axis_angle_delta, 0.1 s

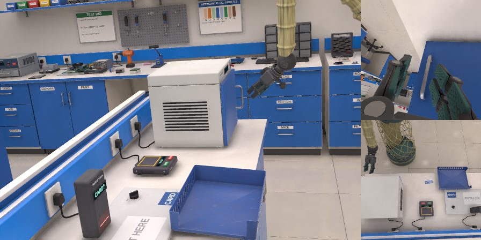R 422 -684 177, 25 -70 -67, 94 35 -2, 46. Camera 1771 966 690, -47 -84 -28, -86 51 -9

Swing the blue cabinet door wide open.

position: 0.1 -0.1 -0.1; rotation: 0.06 0.02 1.00 0.5; gripper: 4.0
